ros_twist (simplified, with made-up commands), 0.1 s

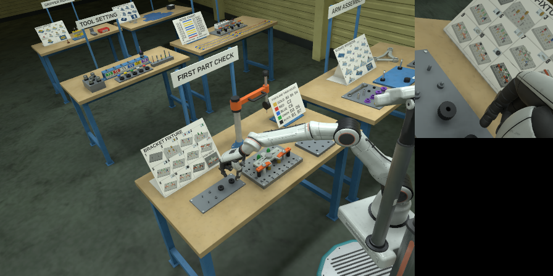R 504 637 61, 2 3 -100, 70 72 3, 29, tips 21 32 177, 22 101 178, 9 62 105, -14 57 94, -31 55 85. Base. Camera -709 918 1211, 81 -13 -57, -25 -96 -14

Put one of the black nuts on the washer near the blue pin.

twist: {linear: {x: 0.007, y: -0.002, z: -0.007}, angular: {x: 0.00, y: 0.00, z: 0.00}}
gripper: {position: 0.029}
thumb: {thumb_x: 0.000, thumb_y: 0.000, thumb_z: 0.000}
index: {index_x: 0.000, index_y: 0.000, index_z: 0.000}
middle: {middle_x: 0.000, middle_y: 0.000, middle_z: 0.000}
ring: {ring_x: 0.000, ring_y: 0.000, ring_z: 0.000}
little: {little_x: 0.000, little_y: 0.000, little_z: 0.000}
cmd_vel: {linear: {x: 0.000, y: 0.000}, angular: {z: 0.00}}
